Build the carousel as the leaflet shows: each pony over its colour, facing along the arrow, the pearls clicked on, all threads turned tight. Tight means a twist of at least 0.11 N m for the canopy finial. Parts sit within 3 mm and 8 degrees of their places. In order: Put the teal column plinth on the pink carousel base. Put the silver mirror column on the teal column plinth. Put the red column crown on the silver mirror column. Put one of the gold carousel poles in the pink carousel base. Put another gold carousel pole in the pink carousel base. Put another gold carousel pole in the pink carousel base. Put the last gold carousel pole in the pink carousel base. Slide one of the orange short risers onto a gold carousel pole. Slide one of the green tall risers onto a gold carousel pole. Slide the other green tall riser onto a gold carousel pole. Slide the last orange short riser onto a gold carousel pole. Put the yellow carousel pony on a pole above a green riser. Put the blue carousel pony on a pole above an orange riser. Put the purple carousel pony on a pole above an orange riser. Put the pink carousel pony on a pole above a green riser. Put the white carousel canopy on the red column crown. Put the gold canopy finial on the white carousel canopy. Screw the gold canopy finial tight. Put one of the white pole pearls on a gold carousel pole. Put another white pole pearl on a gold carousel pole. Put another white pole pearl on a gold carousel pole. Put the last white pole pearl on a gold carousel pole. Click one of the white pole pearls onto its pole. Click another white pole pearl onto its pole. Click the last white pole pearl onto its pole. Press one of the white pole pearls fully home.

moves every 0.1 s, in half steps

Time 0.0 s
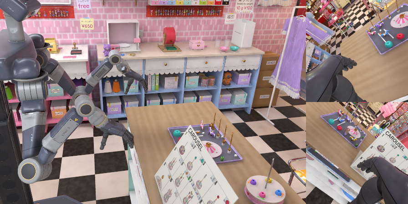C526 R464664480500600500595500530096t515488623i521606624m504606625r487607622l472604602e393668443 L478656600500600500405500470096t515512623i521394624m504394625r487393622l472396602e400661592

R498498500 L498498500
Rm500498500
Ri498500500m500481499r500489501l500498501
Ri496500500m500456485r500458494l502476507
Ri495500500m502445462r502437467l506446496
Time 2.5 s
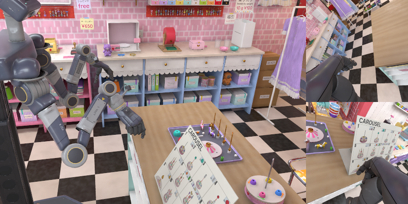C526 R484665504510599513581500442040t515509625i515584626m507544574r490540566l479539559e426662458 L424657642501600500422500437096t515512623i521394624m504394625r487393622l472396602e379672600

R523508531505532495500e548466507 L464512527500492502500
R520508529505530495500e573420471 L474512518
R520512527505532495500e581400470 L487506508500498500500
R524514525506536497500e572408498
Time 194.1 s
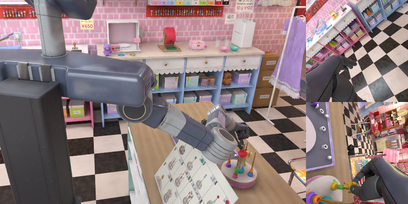C526 R606680505541586470563497578000t515537625i516556626m506545563r490543556l478541551e553622423 L361641534500600500521500402096t515512623i521394624m504394625r487393622l472396602e380655475

R500512498
R498506498
R498502498
hold
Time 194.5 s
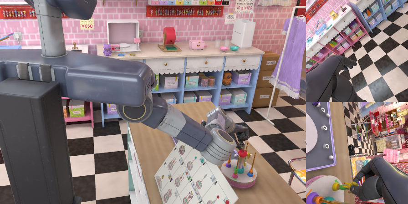C526 R606681505541586471563497578000t515537625i516556626m506545563r490543556l478541551e552623423 L361641534500600500521500402096t515512623i521394624m504394625r487393622l472396602e380655475

hold
R498498498500502500500t501509497i501492497
Rt500503499i500497499
Rt500499500i500501500
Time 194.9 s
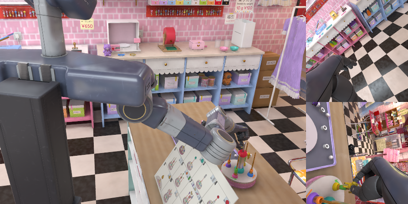C526 R606681505541586470563497577000t515536625i516557626m506545563r490543556l478541551e552623423 L361641534500600500521500402096t515512623i521394624m504394625r487393622l472396602e380655475

Rt500498500i500502500
Rt501497500i500503500
Rt501496500i500504500
Rt500493500i499507500m500499505r500498503l500500503
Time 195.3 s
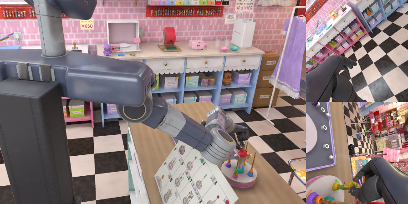C526 R606681505541586470563497577005t516533625i516561626m506545563r490543556l478541551e552623423 L361641534500600500521500402096t515512623i521394624m504394625r487393622l472396602e380655475

Rm500499504r500497504l500499503
Rm500499507r500498506l501498506
Rt500499500l500499504
R498494498m500501504l500500503
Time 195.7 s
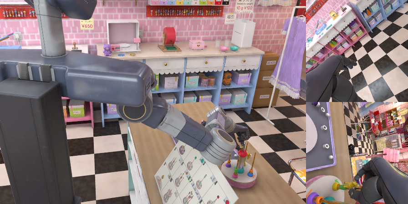C526 R606681505541586470563497577012t515528625i515566626m506543570r490540562l478540557e552623423 L361641534500600500521500402096t515512623i521394624m504394625r487393622l472396602e380655475

R497480496m500500502r500500502l500500502
R497460496500502500500m500500502r500500502
R493444495500508500500m500500502r500500502e512476500
R490432489500516500500m500500502r500500502l500500501e515472504
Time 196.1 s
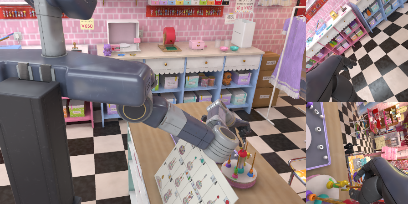C526 R605672504539586468567497574012t515528625i515566626m506544573r490540565l478540558e554620423 L361641534500600500521500402096t515512623i521394624m504394625r487393622l472396602e380655475

R488432484500526500500m500500502e512478510
R483440480500532500500e509482519
R481454479500536500500l501499501
R481466479500538502500
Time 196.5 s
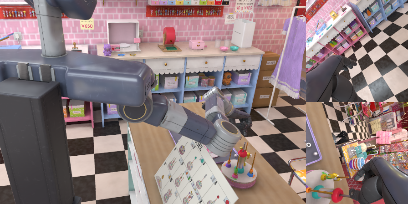C526 R602660499530587460583497556012t515528625i515566626m506544574r490540566l479539560e556616425 L360641534500600500521500402096t515512623i521394624m504394625r487393622l472396602e380655475

R483474478500538502500
R485480478498536500500
R482486476498536500500
R482490476500536500500e500496526
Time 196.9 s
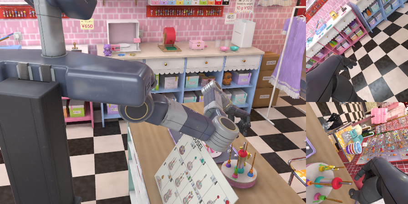C526 R598657494517587454595498530012t515528625i515566626m506544574r490540566l479539560e556616431 L361641534500600500521500402096t515512623i521394624m504394625r487393622l472396602e380655475

R482492476500536500500e499496524
R482494476500536500500e497500525
R482498476500538502500e497502523
R482500476500538502500
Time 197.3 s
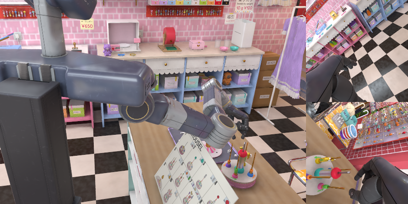C526 R594656489502587451600498502012t515528625i515566626m506544574r490540566l479539560e555616435 L361641534500600500521500402096t515512623i521394624m504394625r487393622l472396602e380655475

R482500476500536500500
R482502476500536500500
R482504476500536500500e510472511
R482506476500536500500e525430506
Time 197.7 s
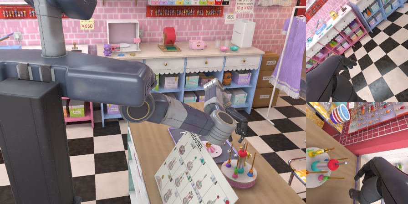C526 R590657484489587453597498474012t515528625i515566626m506544574r490540566l479539560e556615438 L361641534500600500521500402096t515512623i521394624m504394625r487393622l472396602e379656475

R484504472500536500500e525422505
R484504472500538502500e515438508
R482506474502538502500e509454509
R482508476502536500500e505466507
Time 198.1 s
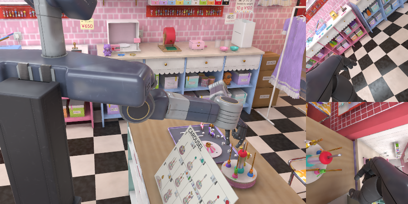C526 R586659479476588458585499448012t515528625i515566626m506544574r490540566l479539560e560600438 L361641534500600500521500402096t515512623i521394624m504394625r487393622l472396602e379656475

R482510474500536500500e503472506
R480510475500536502500e503476506
R482512474502536500500e502482502
R482512474502536500500e501486496
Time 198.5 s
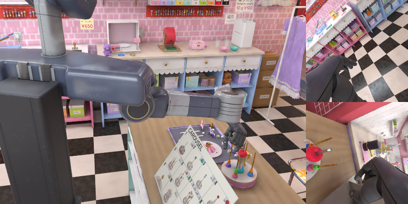C526 R582662474466588467568499426012t515528625i515566626m506544574r490540566l479539560e560595438 L361641534500600500521500402096t515512623i521394624m504394625r487393622l472396602e380655475

R482512472500538500500e501490494
R482514472500538500500e503496493
R482514474500536500500e502498488 Le499502506
R480514475502536500500e502502484
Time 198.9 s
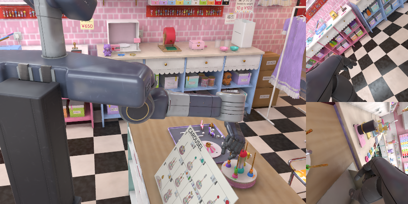C526 R578665469458588478544499410012t515528625i515566626m506544574r490540566l479539560e561594436 L361640534500600500521500402096t515512623i521394624m504394625r487393622l472396602e379656476

R480516473502536502500e501500480
R480518471500536502500e502496484
R480518473500536500500e502490484
R482520474500536498500e502490486
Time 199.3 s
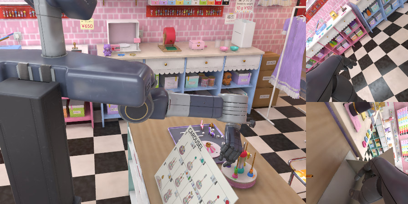C526 R574670463454588492517500401012t515528625i515566626m506544574r490540566l479539560e561593432 L361641534500600500521500402096t515512623i521394624m504394625r487393622l472396602e380655475

R482522474500534500500e502494486
R482522476502530500500e501502478
R488514486502518500500
hold
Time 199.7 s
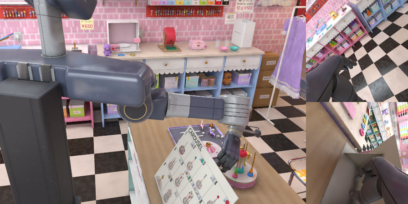C526 R571674460453588501499500400012t515528625i515566626m506544574r490540566l479539560e562593427 L361641534500600500521500402096t515512623i521394624m504394625r487393622l472396602e380655475

hold
hold
B502501500
B508503500
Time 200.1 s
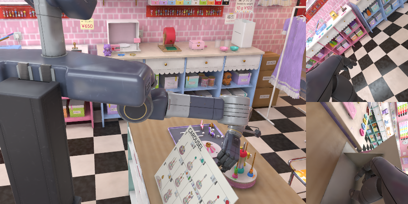C526 R571674460453588501499500400012t515528625i515566626m506544574r490540566l479539560e562593428 L360640535500600500521500402096t515512623i521394624m504394625r487393622l472396602e379655475

B516507500
B524510500
B531513500
B538516500
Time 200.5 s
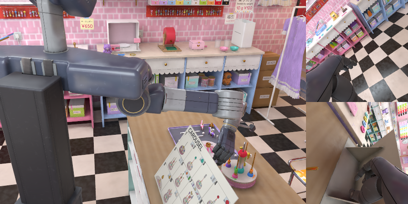C526 R568674473453588501499500400012t515528625i515566626m506544574r490540566l479539560e559593438 L358641547500600500521500402096t515512623i521394624m504394625r487393622l472396602e377655486

B544519499
B549521499
B553523500
B555524500
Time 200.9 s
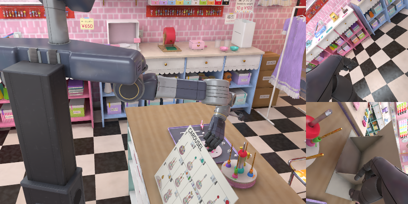C526 R563674496453588501499500400012t515528625i515566626m506544574r490540566l479539560e554593461 L353641571500600500521500402096t515512623i521394624m504394625r487393622l472396602e372655509

B556524500
B556524499
B555524499
B553523500
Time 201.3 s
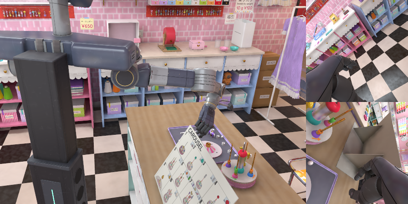C526 R557674523453588501499500400012t515528625i515566626m506544574r490540566l479539560e549593487 L347641598500600500521500402096t515512623i521394624m504394625r487393622l472396602e367655535

B549521500
B545519500
B539516500
B533514500
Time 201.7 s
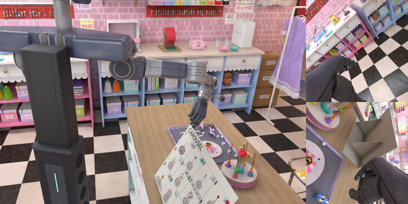C526 R553674544453588501499500400012t515528625i515566626m506544574r490540566l479539560e544593508 L343641619500600499521499402096t515512623i521394624m504394625r487393622l472396602e362655557

B526511499
B518508499
B509504500
hold
